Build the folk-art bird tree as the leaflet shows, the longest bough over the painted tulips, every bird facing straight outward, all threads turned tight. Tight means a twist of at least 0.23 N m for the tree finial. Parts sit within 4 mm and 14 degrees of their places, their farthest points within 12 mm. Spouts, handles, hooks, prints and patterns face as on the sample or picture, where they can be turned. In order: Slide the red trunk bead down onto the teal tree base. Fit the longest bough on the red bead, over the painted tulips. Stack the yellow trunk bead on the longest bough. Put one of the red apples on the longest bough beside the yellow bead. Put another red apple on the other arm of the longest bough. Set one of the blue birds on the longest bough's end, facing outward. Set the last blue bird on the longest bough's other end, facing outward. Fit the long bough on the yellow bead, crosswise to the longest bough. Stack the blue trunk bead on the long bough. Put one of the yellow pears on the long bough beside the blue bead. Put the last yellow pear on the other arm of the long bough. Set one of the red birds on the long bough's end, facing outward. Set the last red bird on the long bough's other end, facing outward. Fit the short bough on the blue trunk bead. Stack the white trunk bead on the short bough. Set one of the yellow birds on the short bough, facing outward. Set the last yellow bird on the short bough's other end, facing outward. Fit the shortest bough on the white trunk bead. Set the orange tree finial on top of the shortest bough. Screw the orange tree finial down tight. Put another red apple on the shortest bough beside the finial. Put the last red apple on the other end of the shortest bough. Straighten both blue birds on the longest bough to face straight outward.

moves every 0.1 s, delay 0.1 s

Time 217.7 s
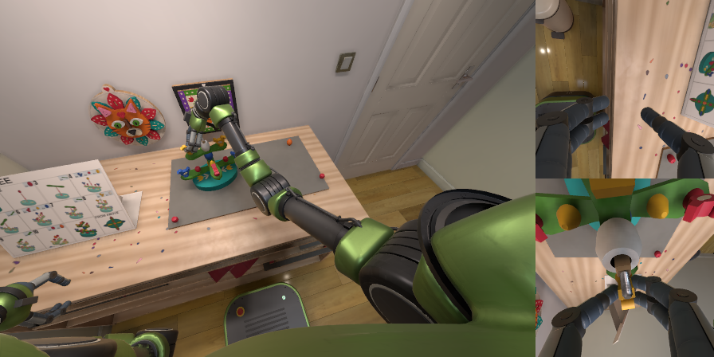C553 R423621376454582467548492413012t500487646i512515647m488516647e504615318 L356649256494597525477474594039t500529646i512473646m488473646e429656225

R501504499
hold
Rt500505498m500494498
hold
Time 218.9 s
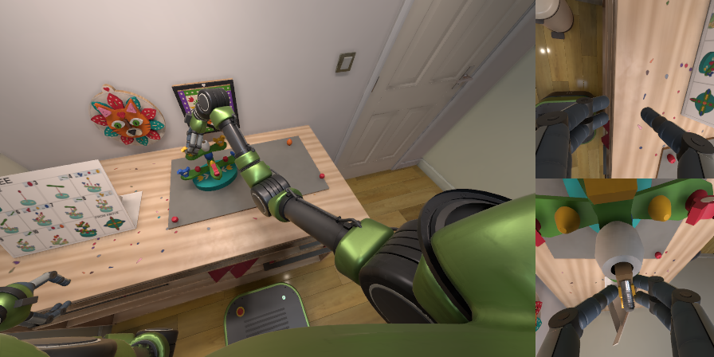C553 R423622376454582467548492413019t500483646i512519647m488520647e504615318 L356649256494597525477474594039t500529646i512473646m488473646e429656225

R502473499t500488500i500509500m500509500
R502474499m500508500
R501480499
R501489499
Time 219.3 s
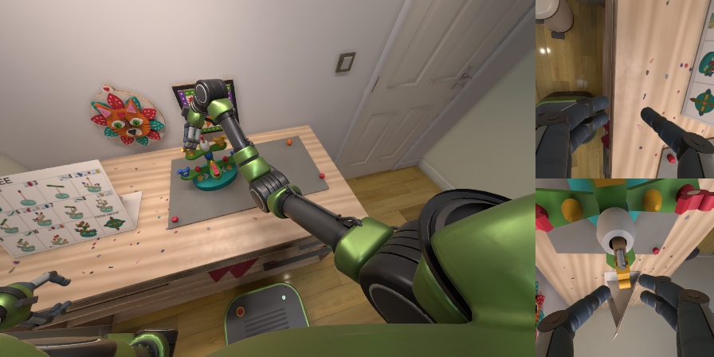C553 R423614376453582467548492413038t500472646i512527647m488527647e502611320 L356649256494597525477474594039t500529646i512473646m488473646e429656225

hold
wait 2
R501498499
R501496499 L501500499
R501493499e500493500 Le505495500
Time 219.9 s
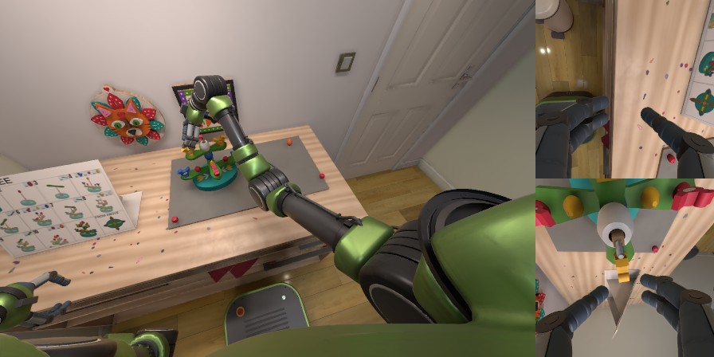C553 R423613376454582467548492413040t500471646i512527647m488528647e502610320 L356649256494597525477474594039t500529646i512473646m488473646e429656225

R502489499e501489500 Le508490500
R502485500e501485500 Le512486500
R502482499e501482500 Le514484500
R502479499e500479500 Le515481500
